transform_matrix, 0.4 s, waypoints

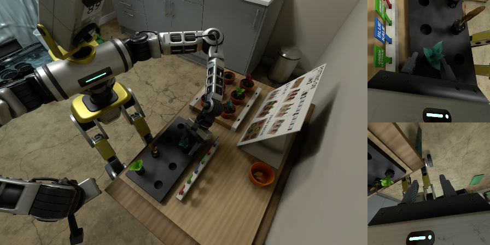R 403 -220 174, -34 2 -94, -6 -100 0, 54. L 420 161 59, 1 -64 -77, -100 -1 0, 54. Base. Camera 702 -84 748, -46 38 -81, 64 77 0
right matrix: 0.939 -0.065 -0.339 0.403 -0.060 -0.998 0.024 -0.220 -0.340 -0.002 -0.940 0.174; gripper: 0.054
left matrix: 0.006 -1.000 0.007 0.420 -0.765 -0.009 -0.644 0.161 0.644 -0.002 -0.765 0.059; gripper: 0.054
base: 0.000 0.000 0.000

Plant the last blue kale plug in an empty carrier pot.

left matrix: 0.006 -1.000 0.007 0.420 -0.765 -0.009 -0.644 0.162 0.644 -0.002 -0.765 0.059; gripper: 0.032
